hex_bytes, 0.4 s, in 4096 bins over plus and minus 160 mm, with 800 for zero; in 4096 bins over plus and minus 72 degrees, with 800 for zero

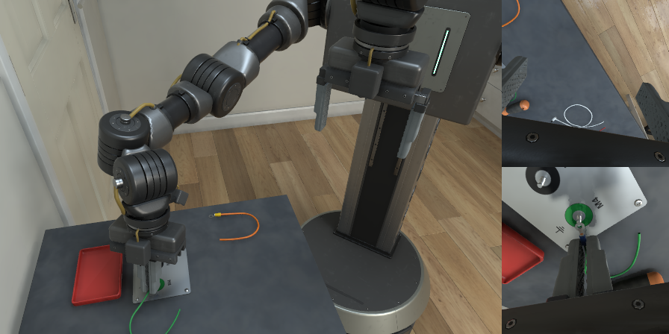R -168 570 393, -7 97 -22, 97 2 -22, 5. L 155 299 451, 0 100 0, 84 0 -54, 110. Camera 603, 0 62 78, 100 -1 0

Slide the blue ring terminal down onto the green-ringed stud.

8067FD8127FC8017F4FF8800800800800800800000
